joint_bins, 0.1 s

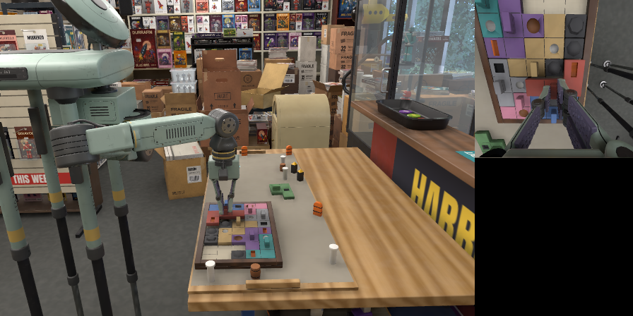R joints 101 106 -78 128 -70 90 119, 529 -200 69, 0 0 -100, -100 1 0, 11. Torso joints 619. Base. Camera 565 -1132 550, 0 94 -34, 100 -1 -2

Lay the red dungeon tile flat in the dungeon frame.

128 128 127 128 127 127 128 1 128 128 128 128
